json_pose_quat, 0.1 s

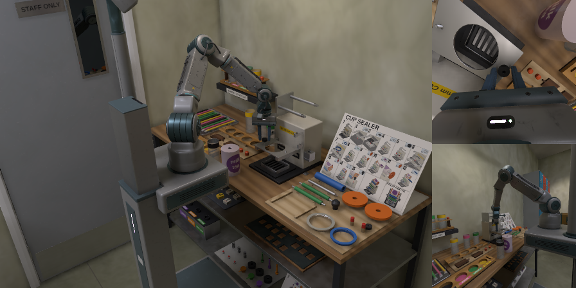R 529 73 908, -1 -1 -100, -66 75 0, 32. Base. Camera -618 -1255 1785, 49 75 -46, 82 -57 -7
{"arm": {"position": [0.529, 0.073, 0.908], "rotation": [0.006, 0.353, -0.936, 0.003], "gripper": 0.032}, "base": [0.000, 0.000, 0.000]}

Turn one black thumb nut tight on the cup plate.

{"arm": {"rotation": [0.006, 0.361, -0.932, 0.003], "gripper": 0.041}}
